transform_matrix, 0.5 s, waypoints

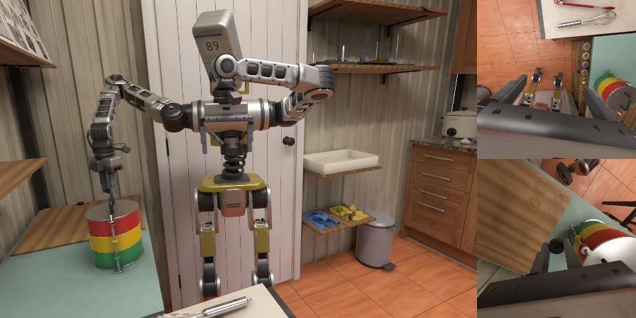R 162 -455 185, 0 -1 -100, 48 88 -1, 27. L 403 -31 364, 0 0 -100, 0 -100 0, 110. Base. Camera 1109 -59 503, -97 8 -23, 9 100 -3
right matrix: -0.875 0.484 0.001 0.162 0.483 0.875 -0.007 -0.455 -0.004 -0.005 -1.000 0.185; gripper: 0.027
left matrix: 1.000 0.000 0.001 0.403 0.000 -1.000 0.001 -0.031 0.001 -0.001 -1.000 0.364; gripper: 0.110
base: 0.000 0.000 0.000

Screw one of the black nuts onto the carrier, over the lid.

right matrix: -0.986 0.167 -0.002 0.204 0.167 0.986 -0.005 -0.422 0.001 -0.005 -1.000 0.210; gripper: 0.024
left matrix: 1.000 0.001 0.000 0.403 0.001 -1.000 0.000 -0.031 0.000 0.000 -1.000 0.364
